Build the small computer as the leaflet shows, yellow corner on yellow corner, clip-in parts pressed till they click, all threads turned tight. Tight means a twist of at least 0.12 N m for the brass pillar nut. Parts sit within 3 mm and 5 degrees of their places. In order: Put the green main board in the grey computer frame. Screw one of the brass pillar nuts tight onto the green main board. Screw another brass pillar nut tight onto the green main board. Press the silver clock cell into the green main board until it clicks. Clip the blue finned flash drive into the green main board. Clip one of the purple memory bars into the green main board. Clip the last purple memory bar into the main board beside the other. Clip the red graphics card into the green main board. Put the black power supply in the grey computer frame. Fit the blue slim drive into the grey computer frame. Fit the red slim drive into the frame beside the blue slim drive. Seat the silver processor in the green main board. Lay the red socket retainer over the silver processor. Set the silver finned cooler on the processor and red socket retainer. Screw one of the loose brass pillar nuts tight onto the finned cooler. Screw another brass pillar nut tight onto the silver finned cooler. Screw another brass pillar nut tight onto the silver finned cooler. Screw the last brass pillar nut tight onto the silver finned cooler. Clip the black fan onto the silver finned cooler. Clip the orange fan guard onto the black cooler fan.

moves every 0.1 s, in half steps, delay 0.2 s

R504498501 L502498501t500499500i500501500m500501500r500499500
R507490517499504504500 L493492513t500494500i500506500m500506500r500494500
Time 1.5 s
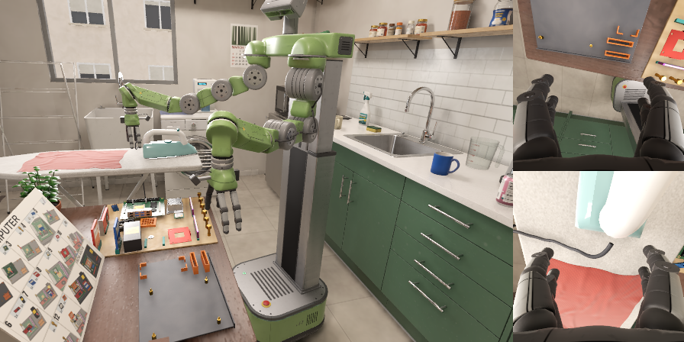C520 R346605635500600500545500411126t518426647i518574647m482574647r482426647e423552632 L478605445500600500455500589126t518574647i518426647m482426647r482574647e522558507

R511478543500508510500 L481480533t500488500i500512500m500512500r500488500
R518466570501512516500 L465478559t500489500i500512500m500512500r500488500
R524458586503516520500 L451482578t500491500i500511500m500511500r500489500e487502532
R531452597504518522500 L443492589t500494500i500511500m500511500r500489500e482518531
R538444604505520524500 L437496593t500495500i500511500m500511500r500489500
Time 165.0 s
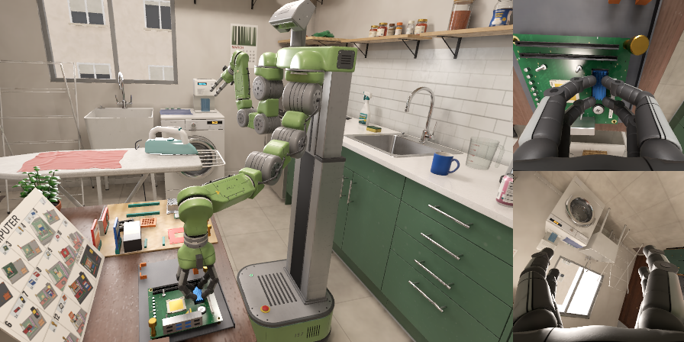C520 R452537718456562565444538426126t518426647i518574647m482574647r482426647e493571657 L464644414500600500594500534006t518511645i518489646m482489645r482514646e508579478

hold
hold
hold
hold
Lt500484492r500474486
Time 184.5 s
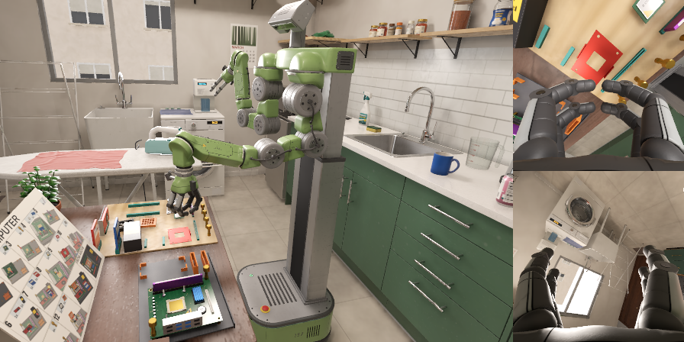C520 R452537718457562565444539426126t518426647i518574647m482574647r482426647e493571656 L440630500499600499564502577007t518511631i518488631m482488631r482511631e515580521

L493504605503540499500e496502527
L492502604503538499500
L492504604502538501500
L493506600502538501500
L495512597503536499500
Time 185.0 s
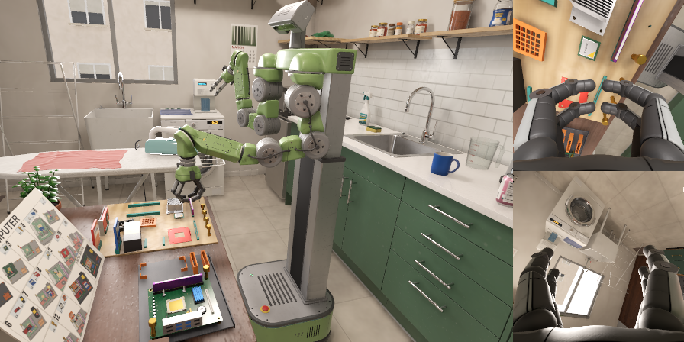C520 R452537718457562565444539426126t518426647i518574647m482574647r482426647e493571656 L438631527500600499586501551007t518511631i518488631m482488631r482511631e514580528

L495518577503530499500
L498530547502518501500
L500528520502508501500
L502516505
hold
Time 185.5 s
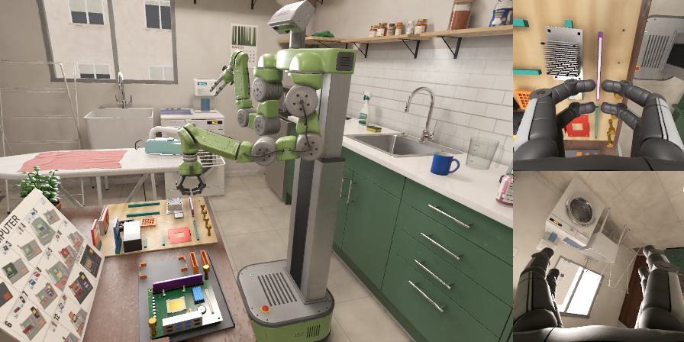C520 R452537718457562565444539426126t518426647i518574647m482574647r482426647e493571656 L436635546500600499596500528007t518511631i518488631m482488631r482511631e512581533

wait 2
L501498498
hold
L502498496
L502500496
hold
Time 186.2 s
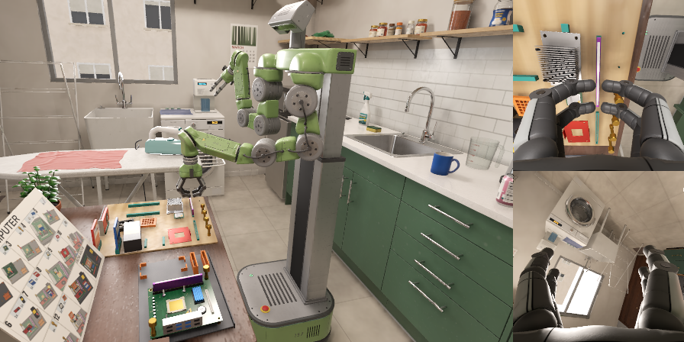C520 R452537718457562565444539426126t518426647i518574647m482574647r482426647e493571656 L436637547500600500596500527007t518511631i518488631m482488631r482511631e512582533

hold
hold
L501516498e500496500
L500532500
L503540499
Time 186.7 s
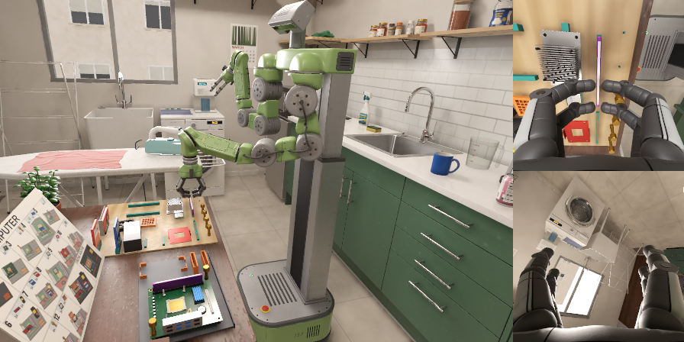C520 R452537718457562565444539426126t518426647i518574647m482574647r482426647e493571656 L436638547500600500596500527007t518511631i518488631m482488631r482511631e512582533

L503538499
L503528499
L503518499
L503510499
hold
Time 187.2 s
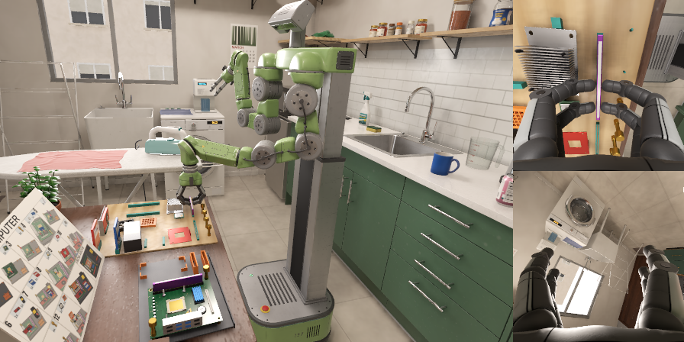C520 R452537718457562565444539426126t518426647i518574647m482574647r482426647e493571656 L436647547500600500596500527007t518511631i518488631m482488631r482511631e512584533

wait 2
Lt500495500i500505500m500505500r500495500
hold
Lt500495500i500505500m500505500r500495500
Lt500498498i500503498m500504498r500496498
Lt500497497i500506496m500506496r500494496
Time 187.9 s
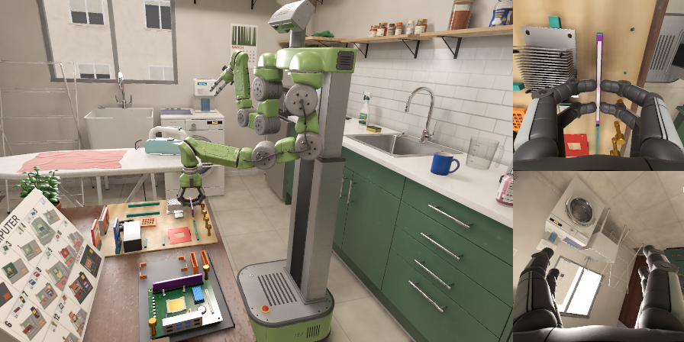C520 R452537718457562565444539426126t518426647i518574647m482574647r482426647e493571656 L436647547500600500596500527002t518508631i518491631m482491631r482509631e512585533

hold
Li500506496r500493496
Lt500496497i500507495m500507495r500492495
Lt500495497i500508495m500508495
Lm500509494r500491494
Lt500494496i500510494m500510494r500490494
hold
Li500511493m500511493r500489493
L503500499t500493495i500512492m500512492r500488492
hold
Lt500492494i500513491m500514491r500486491
hold
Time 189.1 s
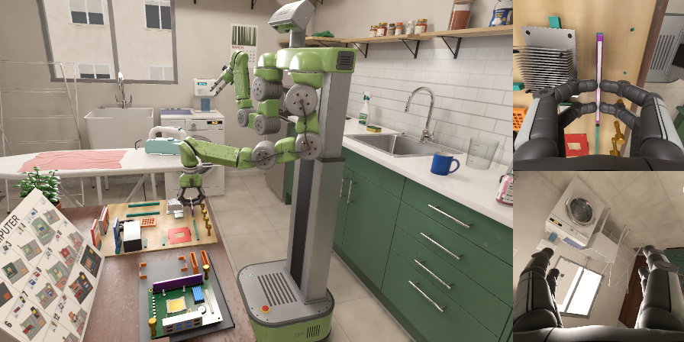C520 R452537718457562565444539426126t518426647i518574647m482574647r482426647e493571656 L436647547500600500596500527001t518508630i518491631m482491631r482509631e512585533

Lt500491494i500515490m500515490r500485490
L503498499t500490493m500516489r500484489e499488502
L503484499i500516489m500517489r500483489e499484502
L502466496500498500500t500489493i500517488m500517488r500483488e500484500
L505448480500492500500t500489492i500518487m500518487r500482487
L508438459500484500500
L511442433500474500500t500488491i500519486m500519486r500480486
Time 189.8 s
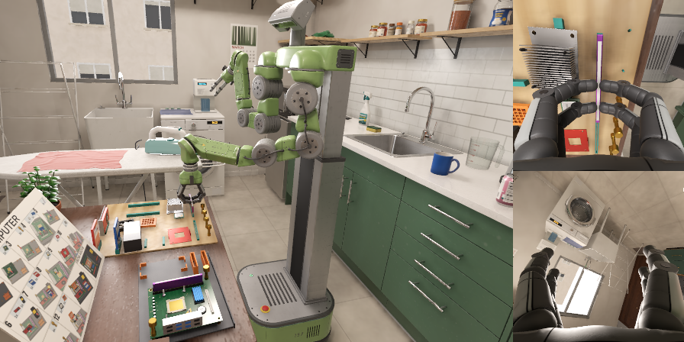C520 R452537718457562565444539426126t518426647i518574647m482574647r482426647e493571655 L436643546500600500596500528001t518508631i518491631m482491631r482509631e512582533

L514452412500466500500
L515462401498462499500e510490474
L514470398498460499500e505498476
L514476398498460499500e503498475
L514480398500462500500e501494474
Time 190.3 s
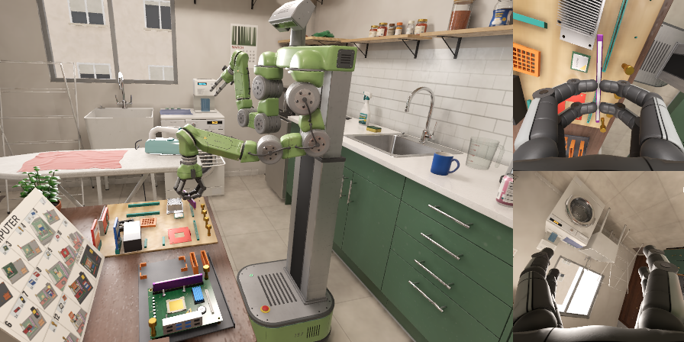C520 R452537718457562565444539426126t518426647i518574647m482574647r482426647e493571656 L439630524499600500583501556001t518508631i518491631m482491631r482509631e516578527

L516484399500462500500
L516486399498460499500
L516488399498460499500
L516490399498462499500
L516492399498462499500
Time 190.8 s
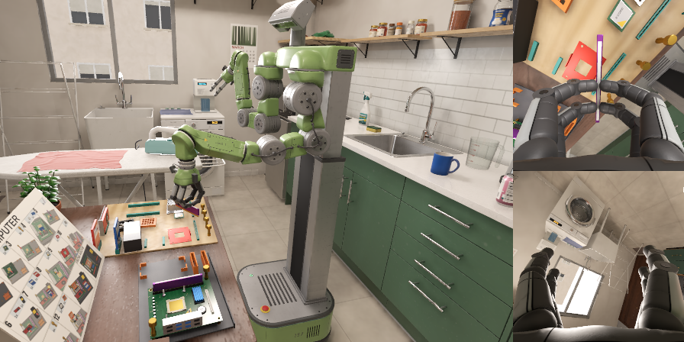C520 R452537718457562565444539426126t518426647i518574647m482574647r482426647e493571656 L442626498500600500558500581001t518508631i518491631m482491631r482509631e515575520

L516494399497460501500
L514496398499460502500
L516498399499462502500
L515498401497462501500
L515498401498462499500
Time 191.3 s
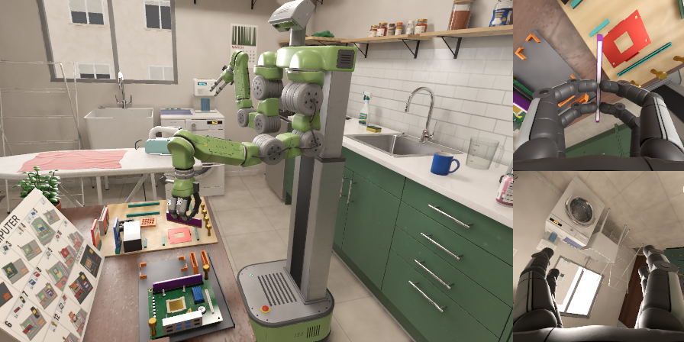C520 R452537718456562565444539426126t518426647i518574647m482574647r482426647e493571656 L446625472500600500527500596001t518508631i518491631m482491631r482509631e512572510

L513496400498460499500
L513498400499460502500
L513500400499462502500
L515500401497462501500
L513502405497464501500
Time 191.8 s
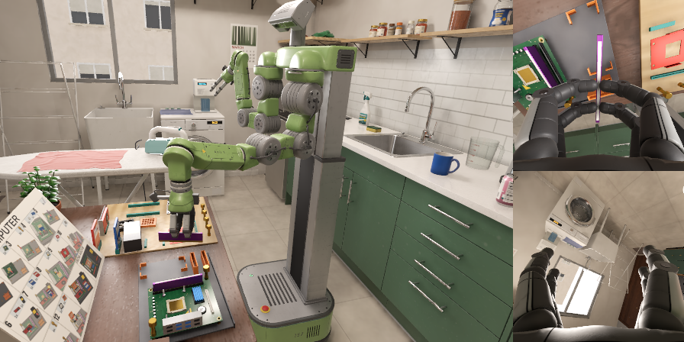C520 R452537718456562565444539426126t518426647i518574647m482574647r482426647e493571656 L449625446500600501492499600001t518508631i518491631m482491631r482509631e507568496

L512510413497466501500
L511520434497474501500
L508528459497484501500
L501520483
L500506496497498501500
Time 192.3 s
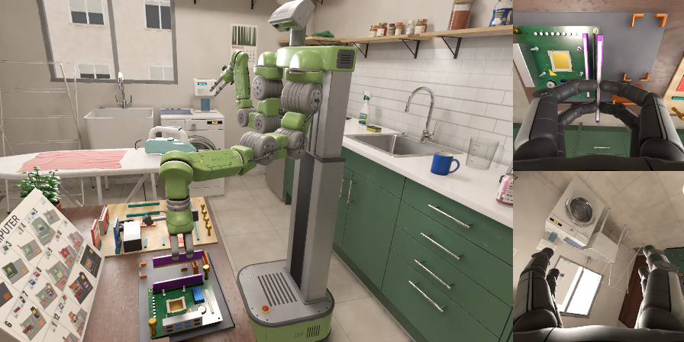C520 R452537717456562565444539426126t518426647i518574647m482574647r482426647e493570656 L452628428501600501467499595001t518508631i518491631m482491631r482509631e503565485

Le502522505
Le502522505
L501500503
hold
L500502500
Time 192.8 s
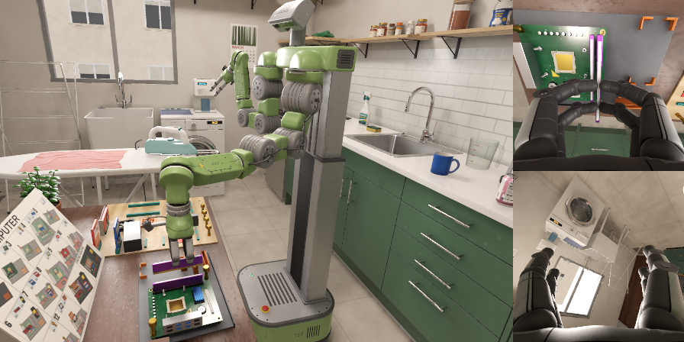C520 R452537718457562565444539426126t518426647i518574647m482574647r482426647e493571656 L452630426500600500466500594001t518508631i518491631m482491631r482509631e503567484

L497522501499502502500
L495542502
L497548503
L500536500
L502520501
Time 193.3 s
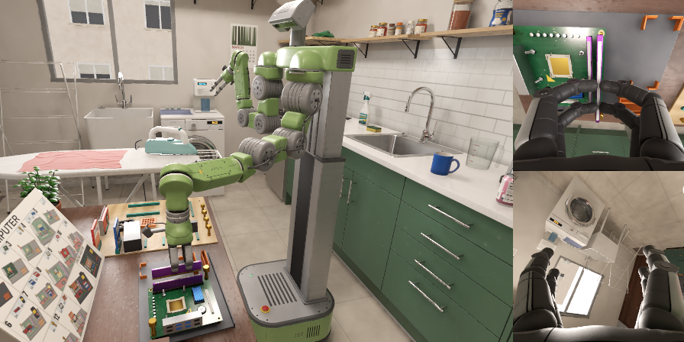C520 R452537718457562565444539426126t518426647i518574647m482574647r482426647e493571656 L451636426500600500466500594001t518508631i518491631m482491631r482509631e503569484

hold
hold
hold
hold
hold
hold
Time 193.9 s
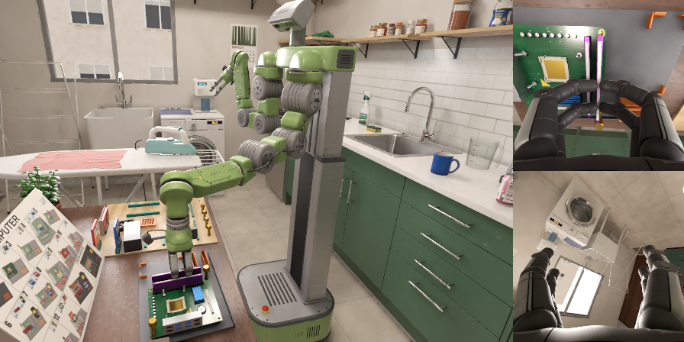C520 R452537717457562565444539426126t518426647i518574647m482574647r482426647e493571656 L451640426500600499466500594001t518508631i518491631m482491631r482509631e503571484

L501498503
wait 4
L504500500
L504502500
L504504500
L503506499
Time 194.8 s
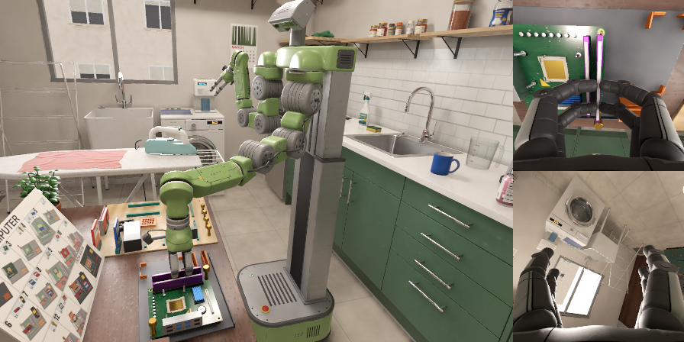C520 R452537717457562565444539426126t518426647i518574647m482574647r482426647e493571656 L451640426500600499466500594001t518508631i518491631m482491631r482509631e503571484

L503508499
L502508501
L502508501
L502506501
L502502501
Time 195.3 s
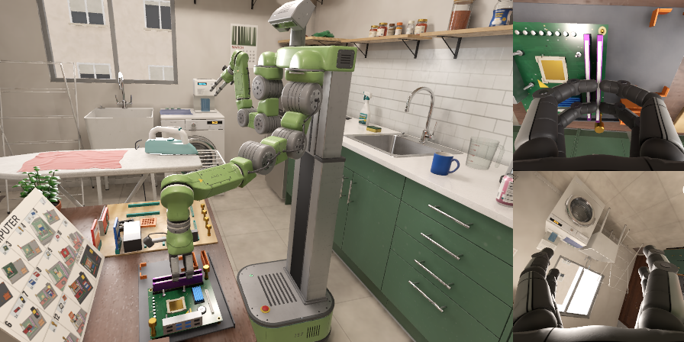C520 R452537717457562565444539426126t518426647i518574647m482574647r482426647e493571656 L451642426500600499466500594001t518508631i518491631m482491631r482509631e503572484

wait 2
L502502501501500498500t500494496i500511493m500511493r500489493
L502500501t500499500i500501500m500501500r500499500
L502500501500500500500t500501500i500499500m500499500r500501500
Lt500502500i500498500m500498500r500502500
Lt500503500i500497500m500497500r500503500
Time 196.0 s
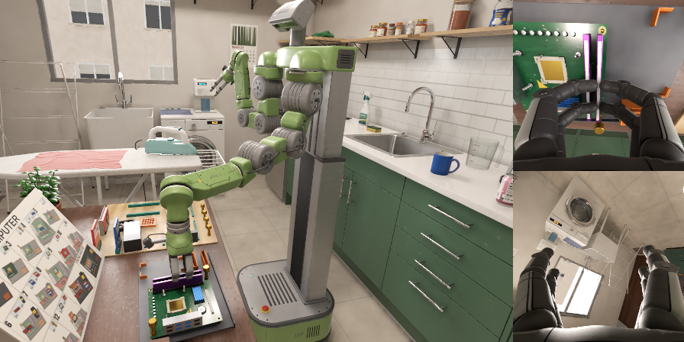C520 R452537718457562565444539426126t518426647i518574647m482574647r482426647e493571656 L451642426500600499466501594001t518508631i518491631m482491631r482509631e502572484

Lt500503500i500497500
Li500497501m500497501
Li500497501m500497501
Li500497501m500497501
Li500497501m500496501
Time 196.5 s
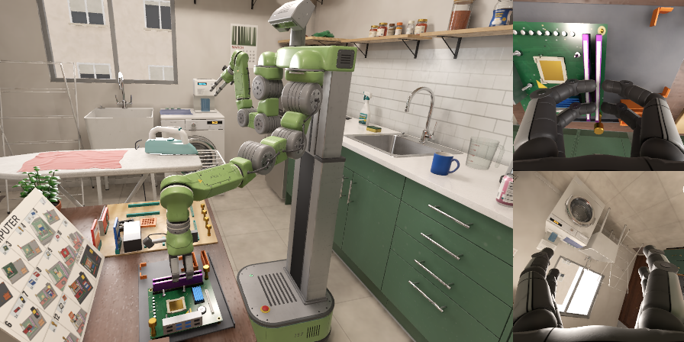C520 R452537718457562565444539426126t518426647i518574647m482574647r482426647e493571656 L451643426500600499466501594007t518512631i518488630m482489630r482512631e503572484

L503496499i500497501
L503492499
L500492500i500500501m500499501r500501500
Li500501500m500502500
Li500502500
L502498501
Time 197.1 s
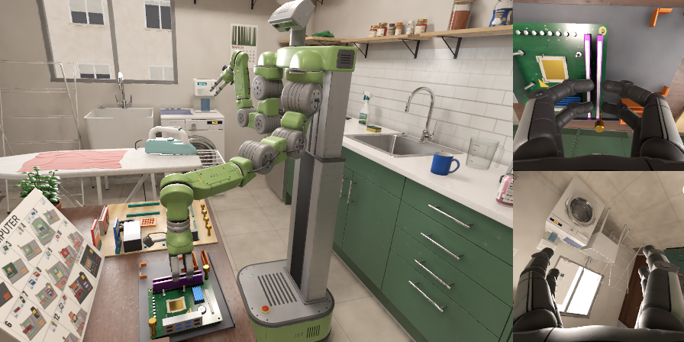C520 R452537717457562565444539426126t518426647i518574647m482574647r482426647e493571656 L451642426500600499466501594010t518512631i518486631m482486631r482512631e502572484

hold
L500498500496500498500t500495500i500506500m500505500r500494500
L496498498488500497500m500505500
L492498498485500495500i500506500m500505500
L492498498483500494500t500496500i500505499m500505499r500495499
Re499500497 L494500499486500496500t500500499i500502498m500502498r500497498e493516515
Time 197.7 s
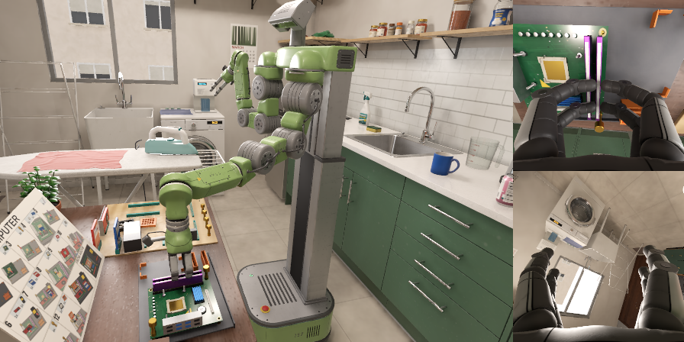C520 R452537717457562565444539427126t518426647i518574647m482574647r482426647e493571656 L450641426502600494467506594000t518508631i518492631m482491631r482508631e502573486

L498504499493500497500t500496497i500507495m500507496r500492495
L502506501t500498499i500504498m500504498r500496498
Lt500498499
L502500501
Lt500497498i500506497m500506497r500494497
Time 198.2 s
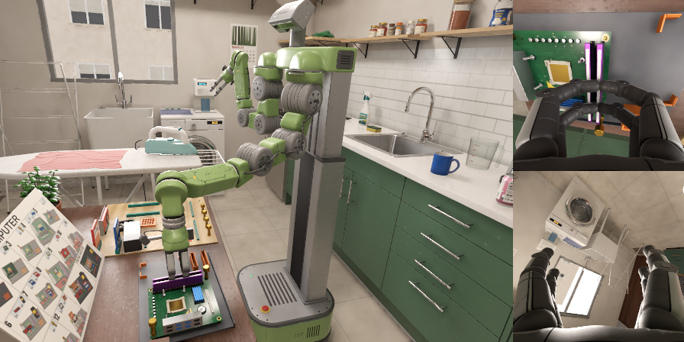C520 R452537717457562565444539426126t518426647i518574647m482574647r482426647e494570655 L449642425505599487467514593000t518507630i518494630m482493630r482506630e501575487

Lt500493496i500511493m500511493r500489493
L502502501t500490494i500515490m500515490r500484490
L503506499t500491494i500515490r500485490
L503512499m500515490
L502516501t500491494
